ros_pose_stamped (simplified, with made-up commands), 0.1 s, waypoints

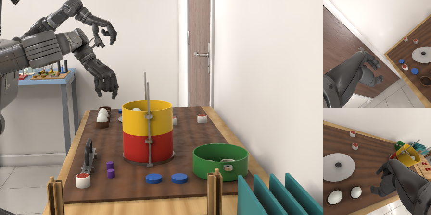R 476 -130 145, 3 13 -99, 83 -56 -5, 27, tips 15 18 124, 15 76 125, 6 43 74, -10 40 66, -21 39 60. L 467 263 300, 25 -5 -97, -95 16 -26, 25, tips 15 -27 125, 23 -66 125, 7 -67 125, -10 -40 66, -22 -39 59. Base. Camera 556 -1627 456, 8 97 -24, 100 -8 -2
right_pose: {position: {x: 0.4762, y: -0.1301, z: 0.1451}, orientation: {x: -0.882, y: -0.467, z: -0.043, w: 0.051}}
right_gripper: {position: 0.0268}
right_thumb: {thumb_x: 0.0148, thumb_y: 0.0179, thumb_z: 0.1242}
right_index: {index_x: 0.0147, index_y: 0.0761, index_z: 0.1255}
right_middle: {middle_x: 0.0063, middle_y: 0.0432, middle_z: 0.0742}
right_ring: {ring_x: -0.0099, ring_y: 0.0403, ring_z: 0.0661}
right_little: {little_x: -0.0212, little_y: 0.0387, little_z: 0.0598}
left_pose: {position: {x: 0.4675, y: 0.2631, z: 0.2998}, orientation: {x: -0.639, y: 0.758, z: -0.102, w: 0.082}}
left_gripper: {position: 0.0249}
left_thumb: {thumb_x: 0.0153, thumb_y: -0.0267, thumb_z: 0.1247}
left_index: {index_x: 0.0232, index_y: -0.0665, index_z: 0.1251}
left_middle: {middle_x: 0.0065, middle_y: -0.0667, middle_z: 0.1247}
left_ring: {ring_x: -0.0097, ring_y: -0.0399, ring_z: 0.0660}
left_little: {little_x: -0.0216, little_y: -0.0394, little_z: 0.0590}
base: {forward: 0.0000, left: 0.0000, turn_left: 0.000}

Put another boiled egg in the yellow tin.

right_pose: {position: {x: 0.4695, y: -0.0993, z: 0.1356}, orientation: {x: -0.876, y: -0.475, z: -0.059, w: 0.062}}
right_gripper: {position: 0.0269}
right_thumb: {thumb_x: 0.0149, thumb_y: 0.0176, thumb_z: 0.1242}
right_index: {index_x: 0.0147, index_y: 0.0763, index_z: 0.1255}
right_middle: {middle_x: 0.0063, middle_y: 0.0433, middle_z: 0.0744}
right_ring: {ring_x: -0.0100, ring_y: 0.0404, ring_z: 0.0655}
right_little: {little_x: -0.0209, little_y: 0.0387, little_z: 0.0598}
left_pose: {position: {x: 0.4672, y: 0.2630, z: 0.3000}, orientation: {x: -0.640, y: 0.757, z: -0.102, w: 0.083}}
left_gripper: {position: 0.0255}
left_thumb: {thumb_x: 0.0150, thumb_y: -0.0266, thumb_z: 0.1242}
left_middle: {middle_x: 0.0065, middle_y: -0.0668, middle_z: 0.1247}
left_ring: {ring_x: -0.0098, ring_y: -0.0399, ring_z: 0.0658}
left_little: {little_x: -0.0214, little_y: -0.0394, little_z: 0.0591}
base: {forward: -0.0001, left: 0.0007, turn_left: 0.000}
